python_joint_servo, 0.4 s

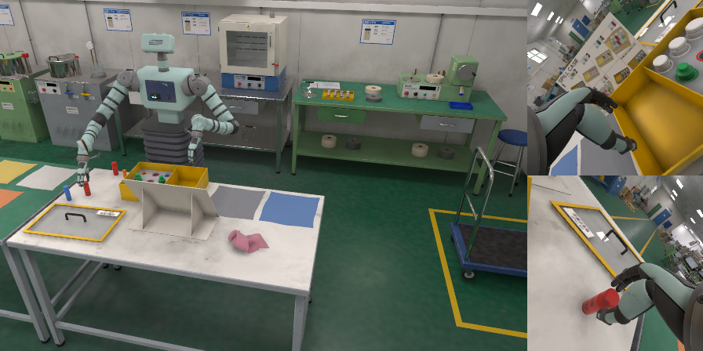R joints 36 31 -28 66 49 -60 32, 590 -255 83, 0 0 -100, 99 13 0, 44, tips 13 11 104, 18 68 105, 3 68 105. L joints 3 40 -4 129 59 -103 62, 389 309 199, 1 1 -100, -100 -5 -1, 60, tips 13 -3 105, 17 -76 105, 3 -76 105. Torso joints 370. Base. Camera 2229 1109 1232, -85 -18 -50, -22 98 1
right.servo_j([0.634, 0.536, -0.494, 1.160, 0.862, -1.054, 0.556])
right.gripper.move(0.044)
right.move_thumb(0.013, 0.011, 0.104)
right.move_index(0.018, 0.068, 0.105)
right.move_middle(0.003, 0.068, 0.105)
left.servo_j([0.045, 0.704, -0.067, 2.256, 1.033, -1.806, 1.083])
left.gripper.move(0.060)
left.move_thumb(0.013, -0.003, 0.105)
left.move_index(0.017, -0.076, 0.105)
left.move_middle(0.003, -0.076, 0.105)
torso.move(0.370)
base.move(0.000, 0.000, 0.000)

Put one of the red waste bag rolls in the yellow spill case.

right.servo_j([0.634, 0.534, -0.495, 1.158, 0.860, -1.051, 0.555])
right.gripper.move(0.032)
right.move_thumb(0.013, 0.017, 0.104)
right.move_index(0.018, 0.062, 0.105)
right.move_middle(0.003, 0.061, 0.105)
left.move_index(0.018, -0.075, 0.106)
